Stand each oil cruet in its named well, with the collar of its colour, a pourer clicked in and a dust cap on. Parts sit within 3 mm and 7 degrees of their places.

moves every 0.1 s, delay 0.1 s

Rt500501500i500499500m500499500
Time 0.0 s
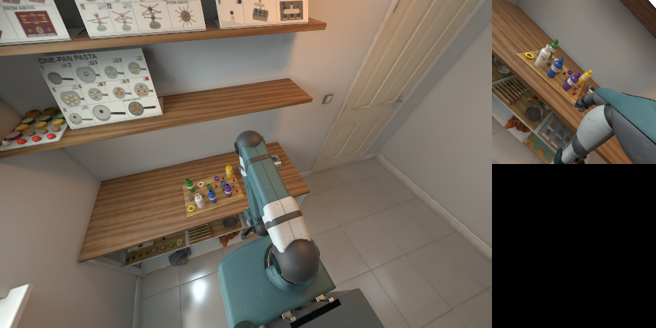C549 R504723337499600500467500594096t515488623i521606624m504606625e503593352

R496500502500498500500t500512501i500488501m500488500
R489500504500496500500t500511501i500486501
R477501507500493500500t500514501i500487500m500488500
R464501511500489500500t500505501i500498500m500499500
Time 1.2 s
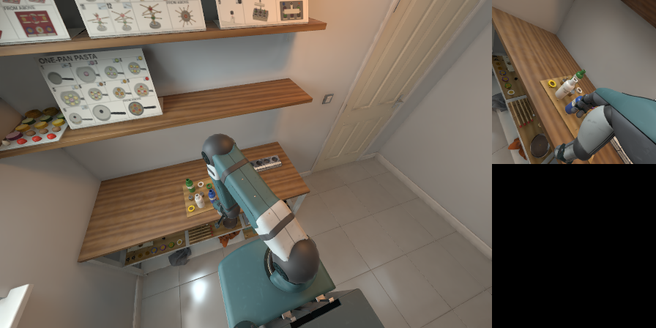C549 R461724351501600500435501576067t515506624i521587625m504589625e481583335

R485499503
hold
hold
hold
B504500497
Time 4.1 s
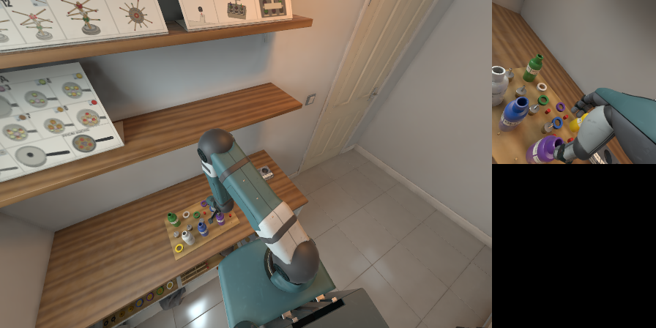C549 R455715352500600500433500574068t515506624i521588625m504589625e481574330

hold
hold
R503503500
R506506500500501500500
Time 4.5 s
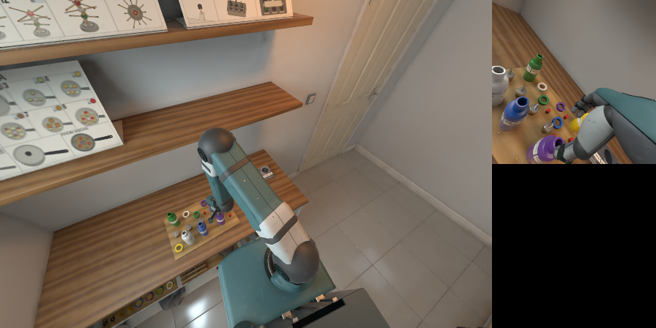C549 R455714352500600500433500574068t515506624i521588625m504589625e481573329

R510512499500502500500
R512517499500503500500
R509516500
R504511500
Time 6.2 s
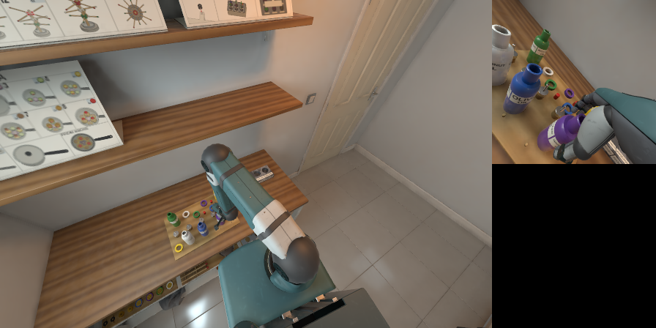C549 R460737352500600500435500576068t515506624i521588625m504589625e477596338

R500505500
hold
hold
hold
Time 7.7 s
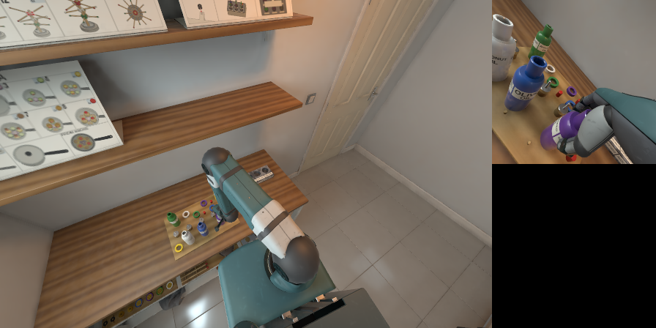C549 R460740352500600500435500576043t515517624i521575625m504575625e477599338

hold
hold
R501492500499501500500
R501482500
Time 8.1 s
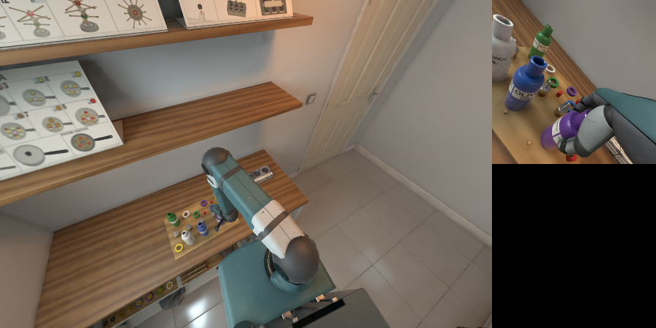C549 R460740352500600500436500576043t515517624i521575625m504574625e477599338

R501468503
R502457507500501500500
R504457518500504500500
R507464530500506500500
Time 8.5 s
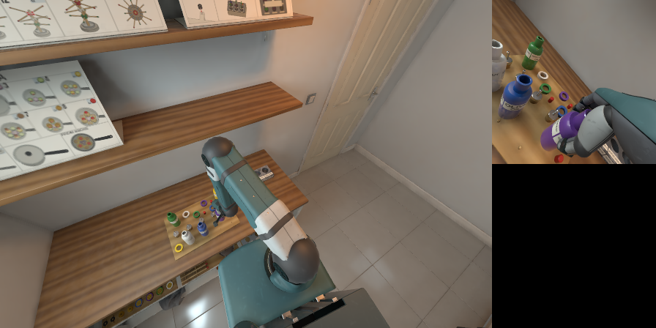C549 R461725354500600500437500578043t515517624i521575625m504574625e480587336

R509479542500508500500
R510492551500509500500
R511502553500509500500
R512506553500509500500
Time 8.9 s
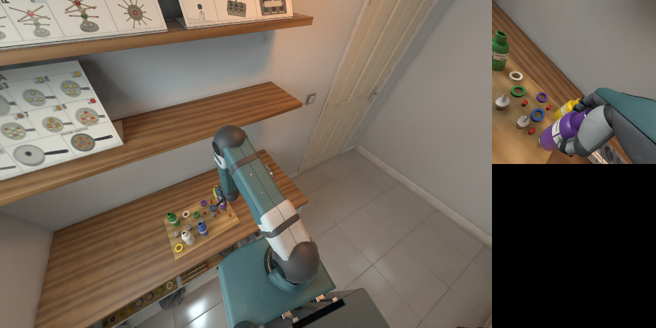C549 R464718373500600499447500585043t515517624i521575625m504574625e489578338

R513508553500508500500
R513508553501507500500
R513509553501507500500
R513509552501507500500
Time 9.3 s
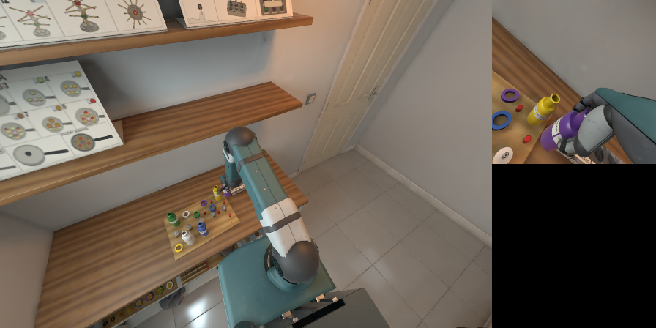C549 R469722395500600499457501590043t515517624i521575625m504574625e495584345

R512510551501506500500
R511511546501505500500
R508511532
R505510518501502500500
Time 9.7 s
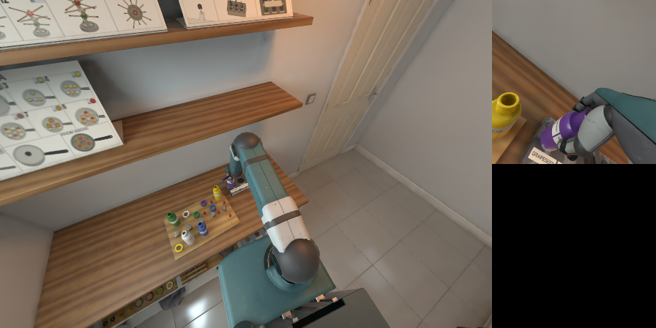C549 R473727415500600499465501594043t515517624i521575625m504574625e501595351

R502506507
R501503503
R501500501500500500500
hold
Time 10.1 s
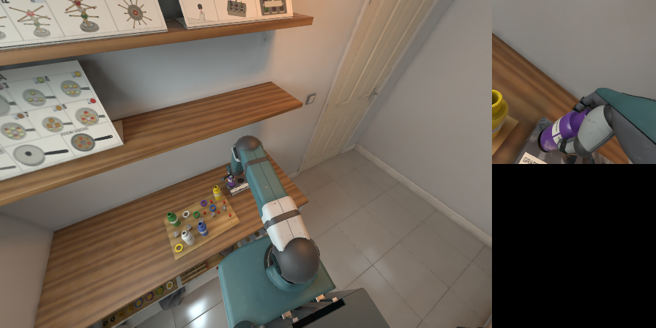C549 R474729418500600500466500594043t515517624i521575625m504574625e502599353

hold
Rt500516497m501494499
hold
hold
R500504500
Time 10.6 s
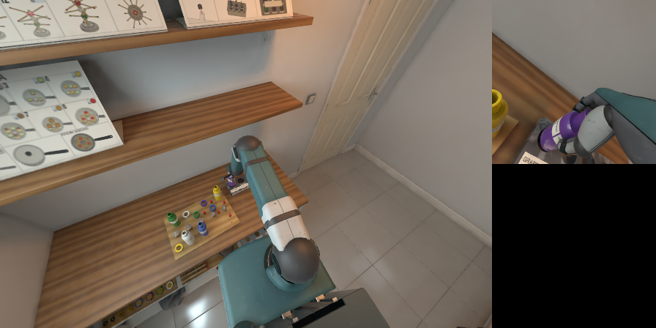C549 R474729418500600499466500594043t515516624i521575625m504574625e502599353

R500508501
R499510501
R500510500
R500512499
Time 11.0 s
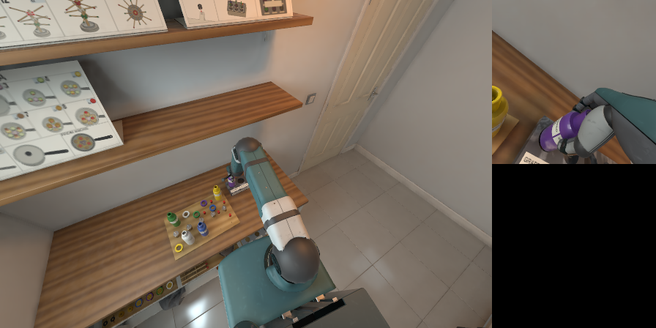C549 R474732419500600499466501594043t514516624i521574625m504574625e502602353

R500513500501500500500
R500513500
R500510500
R500507500
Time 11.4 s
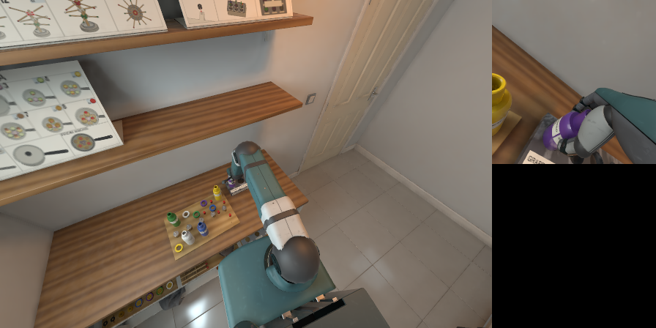C549 R474738418500600500466500594043t514516624i521574625m504574626e501607354

R500504499
R500501500
hold
hold
Rt501509499i500495499m500497499
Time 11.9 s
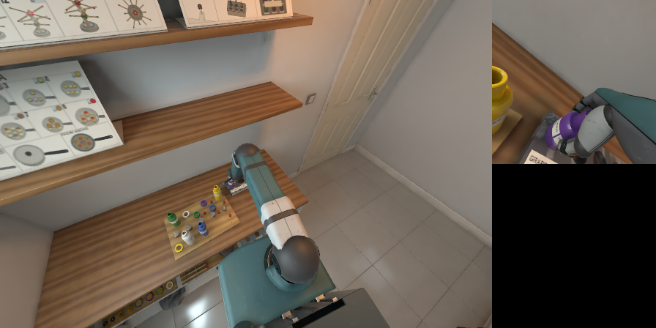C549 R474740419500600500466500594044t514516624i521575626m504574626e501609354

Rt500501500i500500501m500499500
Rt500498500i500502500m500502500
Rt500496500i500504500m500504500
Rt500493500i500508500m500510500
Rt501494500i500507500m500508500
Rt501498500m500505500
R500498500t501497500i500505500m500505500
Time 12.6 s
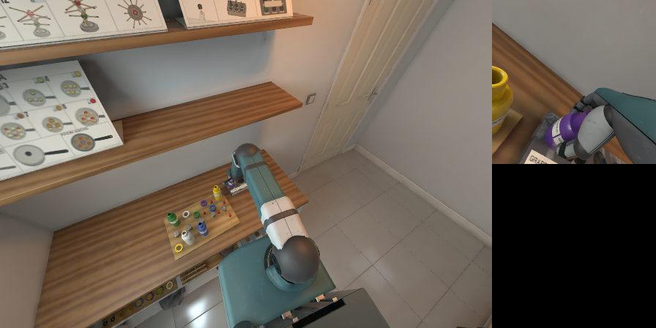C549 R474740419500600500466500594058t514509624i521582626m504583626e501609354

R500491500t500496500i500505500m500505500
R500481500
R500467500t500498500
R499459498
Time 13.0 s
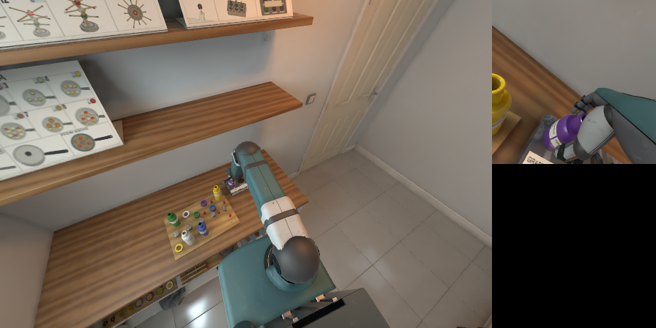C549 R474736418500600500466500594067t515506624i521588626m504588626e501606354

R491464490499498500500
R481476481499495499500
R470485472500492499500
R463491464500491500500
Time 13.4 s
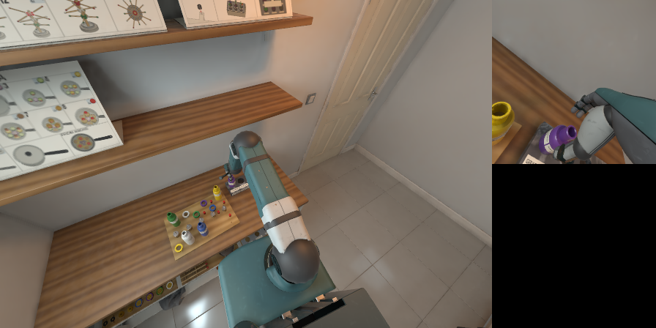C549 R470722415500600500463500593068t515505624i521588626m504588626e500592350

R461495462500490500500
R463499464499491500500
R473505475499494500500
R485509486500496500500
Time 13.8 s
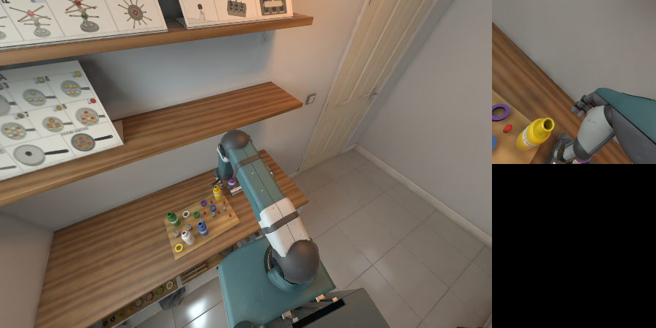C549 R455719400500600500450500587068t515505624i521588626m504588626e491587344

R493507494
hold
R499500499
hold
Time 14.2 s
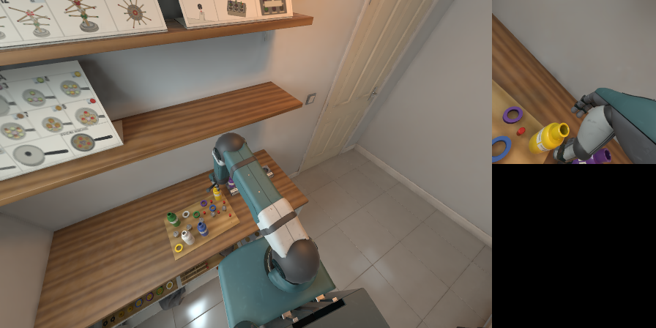C549 R451722396500600500447500585068t515505624i521588626m504588626e488588343

hold
hold
R500505500
R499512499
R499523499
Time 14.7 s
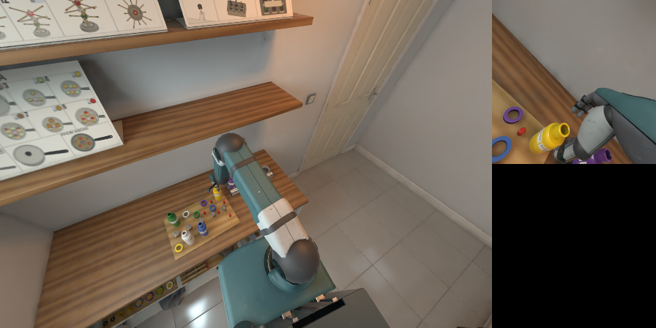C549 R451722396500600500447500585068t515505624i521588626m504588626e488589343

R499531499
R500532499
R500527499500500500500
R500519500
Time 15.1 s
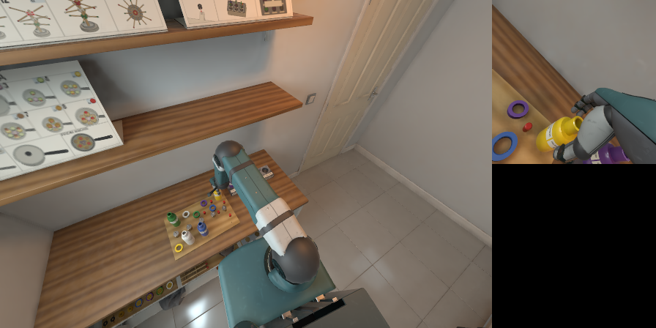C549 R450734395500600500447500585068t515505624i521588626m504588626e486599345

R500511500
R500505500
hold
hold
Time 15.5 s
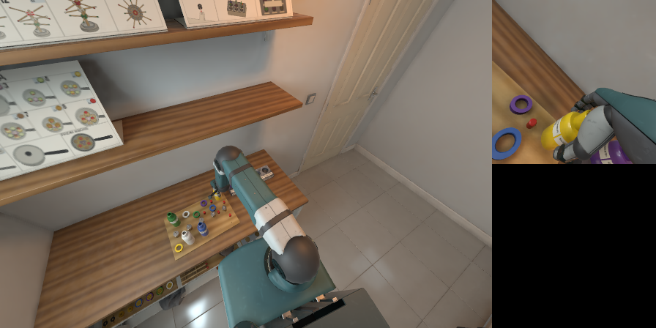C549 R450740395500600500447500585068t515505624i521588626m504588626e486605346

hold
Rt500512500i500490500m500488500
hold
Rt500511500i500490500m500488500
Rt500510500i500490500
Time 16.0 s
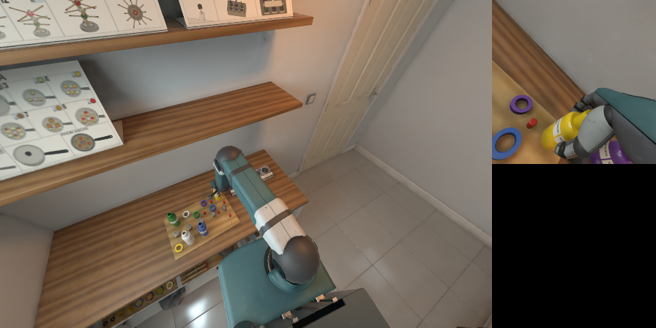C549 R450740395500600500447500585052t515513625i521581626m504580626e486605346

Rt500503500i500494500m500499500
Rt500501499i500498499m500498499
Rt501507499i499495499m500496499
Rt501514498i499491498m500494498
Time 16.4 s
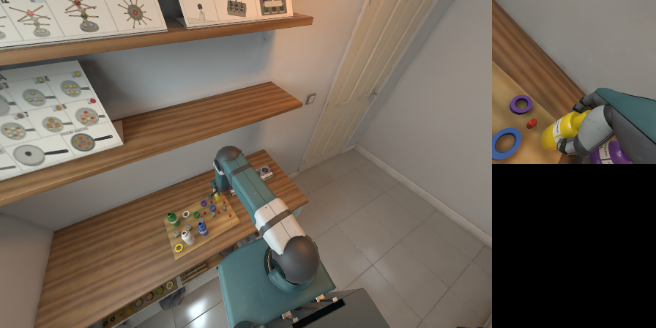C549 R450740395500600500447500585046t515516625i522576626m504577626e486605346

Rt501516497i499490498
Rt501517497i500489498m501492498
hold
hold
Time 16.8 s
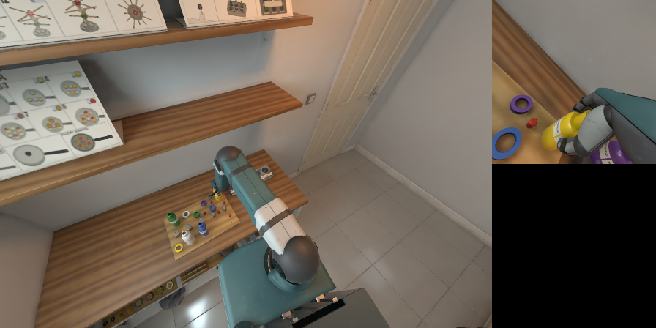C549 R450740395500600500447500585043t515517624i521575625m504575625e486605346

R501491500m500493499
R502481500
R509470501500502500500
R520464502500504500500
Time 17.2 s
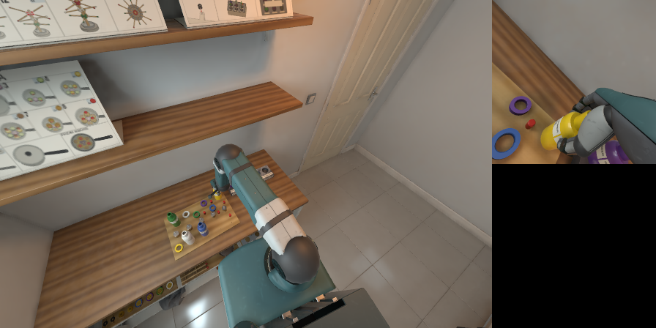C549 R451736395500600500447500585043t515517624i522575625m504575626e486601345

R535471503500507500500
R548484504500509500500
R554494509500510500500
R554498516500511500500
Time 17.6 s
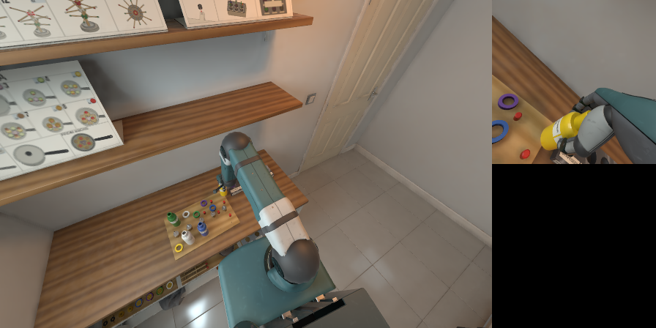C549 R464725396500600500455500589043t515517624i522575625m504575626e494589347

R552500524500511500500
R549501530500511499500
R545501536500511500500
R543501540500510500500
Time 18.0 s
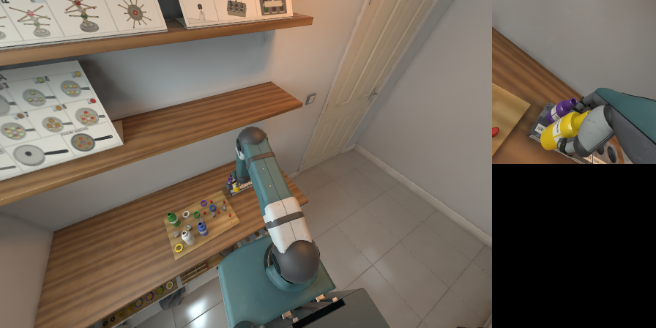C549 R485725405500600500470500595043t515517624i522575625m504575626e506589351

R541500541500509499500
R540500542500509500500
R540500542500508500500
R539501542501508500500
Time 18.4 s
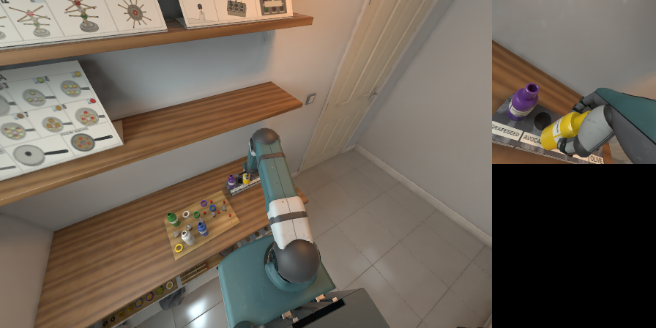C549 R502726423500600499484500599043t515517624i522575625m504575626e517594356

R538502541501507500500
R535504537501506500500
R525506526501504500500
R515508514501502500500
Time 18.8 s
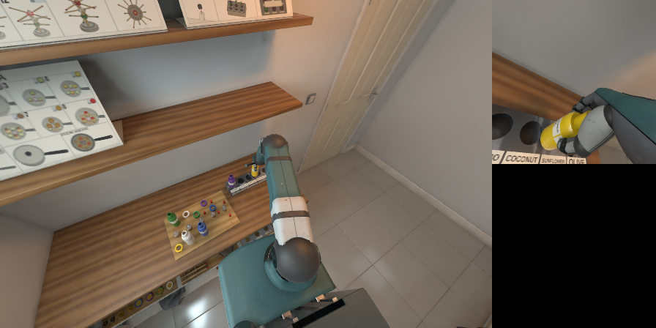C549 R517727440500600500495500600043t515517624i522575625m504575626e526604358

R507506506
R503502502500500500500
R501500501500500500500
hold
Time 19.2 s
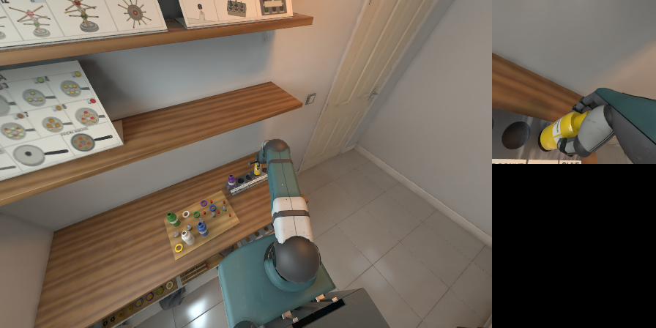C549 R521730444500600500497500600043t515517624i522575625m504575626e528609359

hold
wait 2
R501503500
R501506500
R501509499
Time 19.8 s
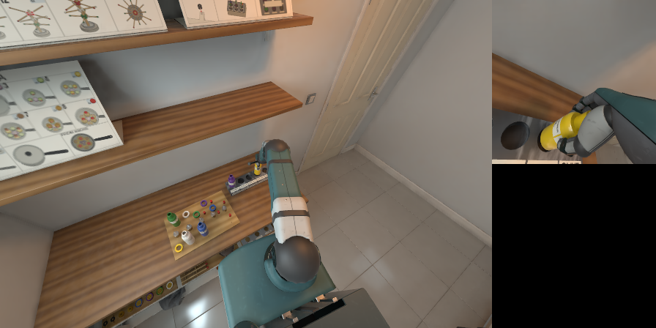C549 R522730444500600500497500600043t515517624i522575625m504575626e528609359

R500511499t500516497m501493498
R500512500
R500512500
R500512500
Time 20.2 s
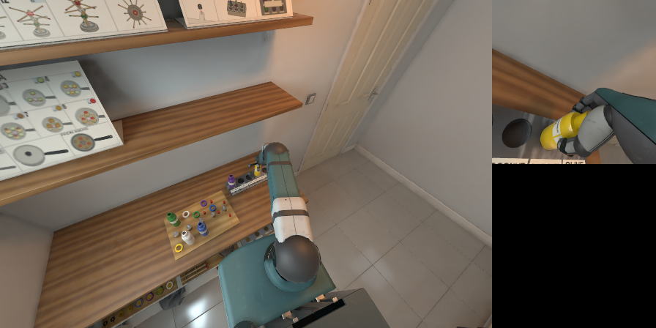C549 R522735444500600500497500600043t515517624i522575625m504575626e528614359

R500510500
R500507500
R500504500
hold
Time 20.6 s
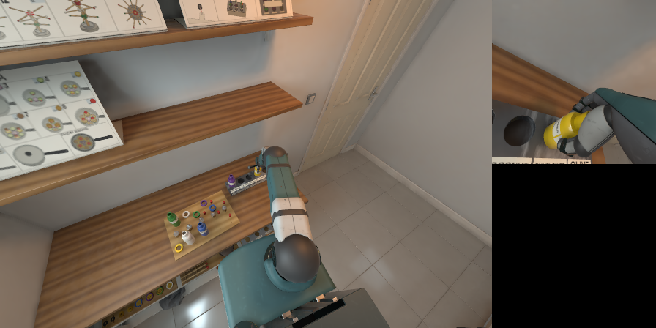C549 R522739444500600500497500600043t515517624i522575625m504575626e528618359

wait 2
Rt500508499i499495499m500496499
Rt500501500i500500501m500499500
Rt500498500i500502500m500502500
Rt500496500i500504500m500504500
Rt500493500i500508500m500509500
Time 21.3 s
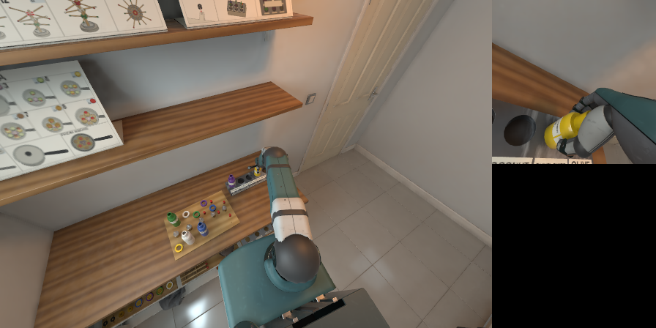C549 R522740444500600500497500600046t515515624i522576626m504576626e528619359

Ri500507500
Rt500498500m500504500
R500498500t500496500i499505499m500504499
R500492499t500496500i499505500m500504500
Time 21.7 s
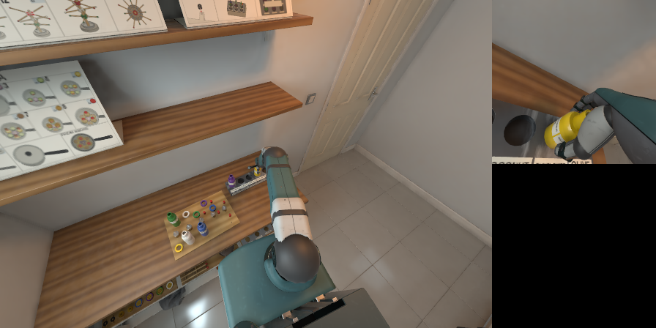C549 R522740444500600500497500600060t515509624i522584626m504584626e528619359

R500482499m500504500
R501467500m500502500
R499457499
R493459491500499500500
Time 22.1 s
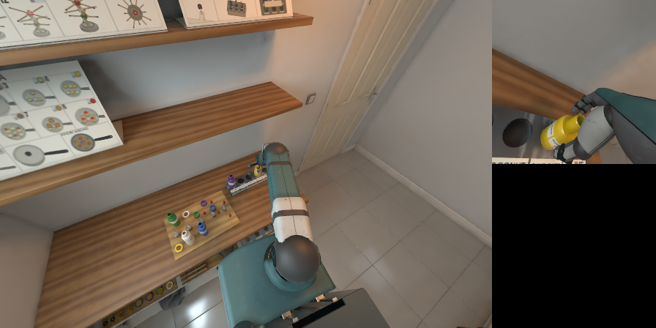C549 R522732444500600500497500600068t515506624i521589626m504588626e528611359

R485468481500497500500
R476480469499495500500
R468489461499494500500
R465496457499493500500
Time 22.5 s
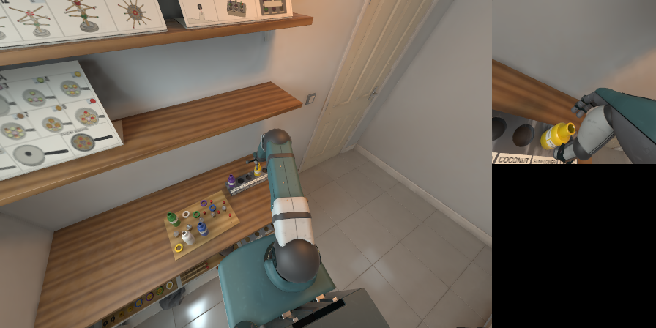C549 R516718436500600501493499600068t515506624i521589626m504588625e525594356

R464499456499493500500
R464501455499492500500
R464501455500492500500
R463501456500491500500
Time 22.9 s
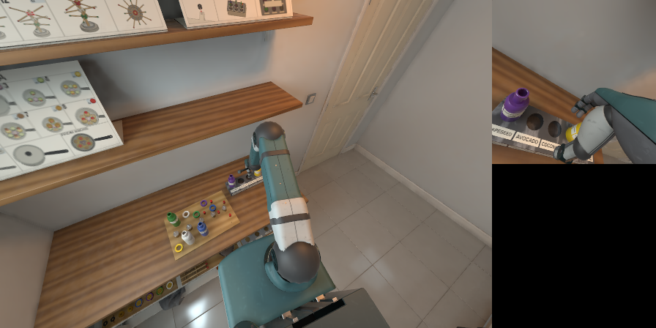C549 R502717418500600500482500598068t515506624i521589626m504588625e517585352

R463501456499491500500
R463501456499491500500
R463501455499490500500
R463501455500489500500
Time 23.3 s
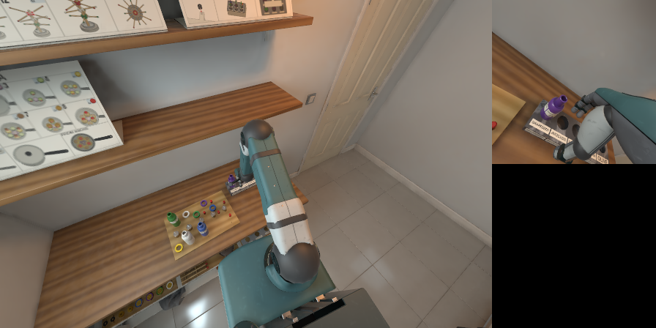C549 R487717399500600500469500595068t515506624i521589626m504588625e507580348

R463501455500489500500
R463501455499489500500
R463500455499488500500
R463500455500487500500
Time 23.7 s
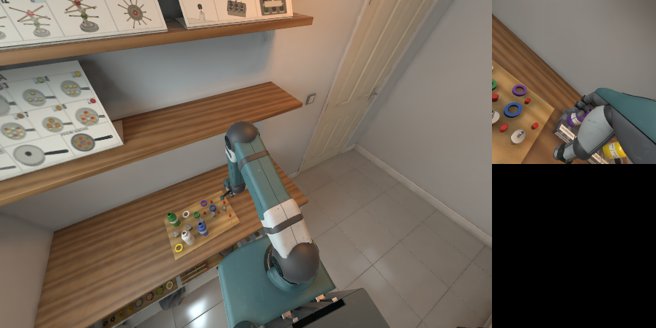C549 R472717380500600500454500589068t515506624i521589626m504588625e496578342

R463500455500487500500
R463501454499487500500
R463501454499487501500
R464501454500486501500
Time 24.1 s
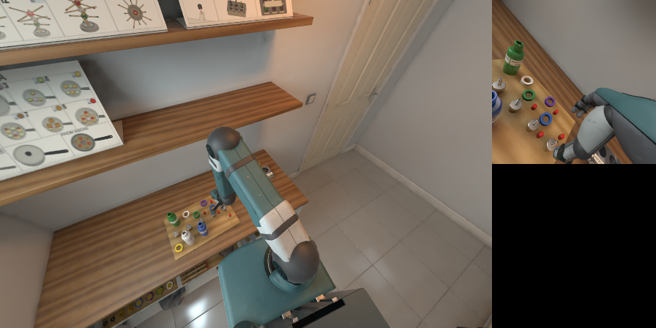C549 R457717362500600500438500578068t515506624i521589626m504588625e484577334

R464501455500486500500
R465503456499486500500
R468506460499488500500
R477509471499492501500
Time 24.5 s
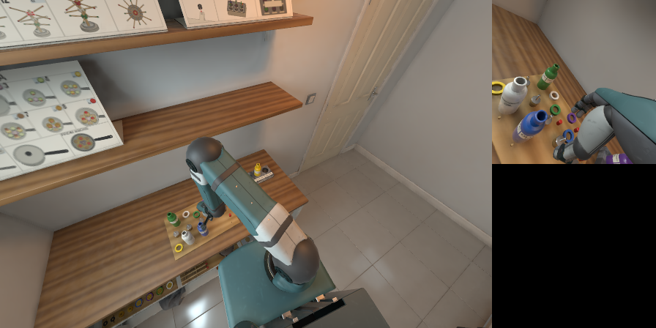C549 R443718343500600500423500564068t515506624i521589626m504588625e472577323

R487510484500495501500
R494507493
hold
hold
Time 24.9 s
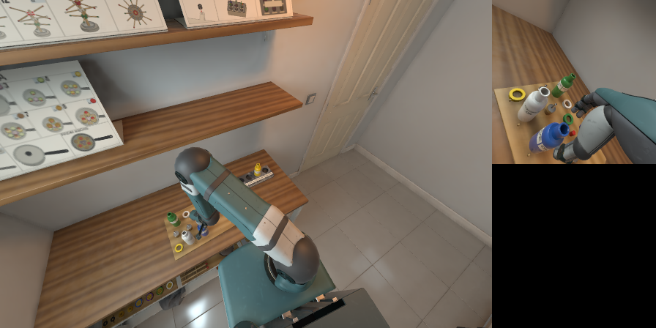C549 R436722335500600500418500557068t515506624i521589626m504588625e467581319

hold
hold
hold
R500505500
R500512499
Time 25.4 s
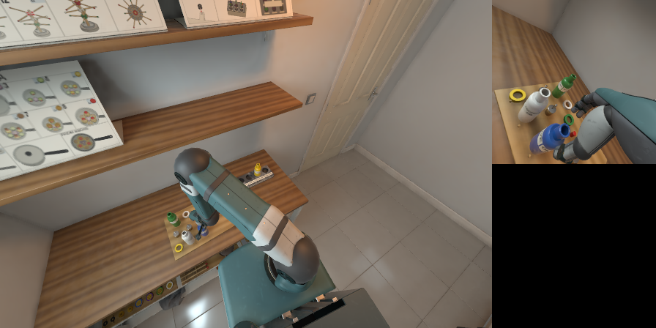C549 R436722335500600500418500557068t515506624i521589626m504588625e466581318

R500523499
R500531500
R500532500
R500527500
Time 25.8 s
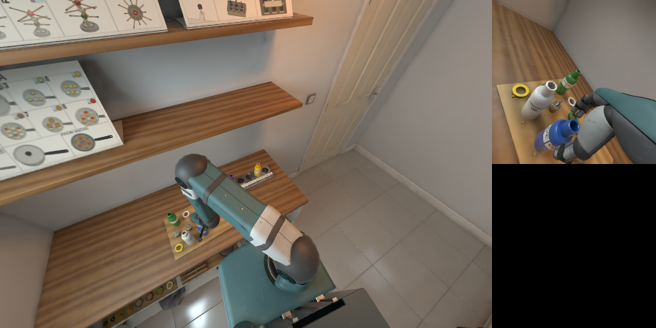C549 R436731335500600500418500557068t515506624i521589626m504588625e464590320

R500519499500500500500
R501511500
R501505500
hold
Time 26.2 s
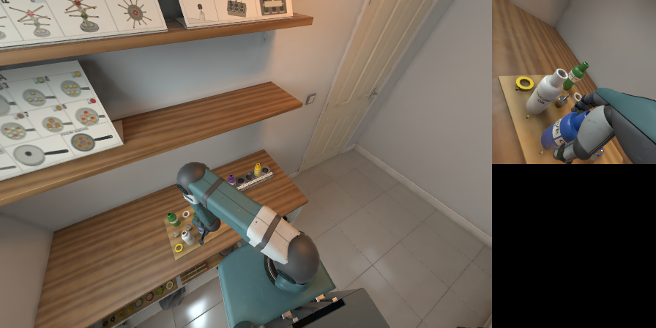C549 R436739335500600500418500557068t515506624i521589626m504588625e462599322

R500500500
hold
Rt500506500i500496500m500494500
Rt500512500i500490500m500488500
Rt500512500i500490500m500488500
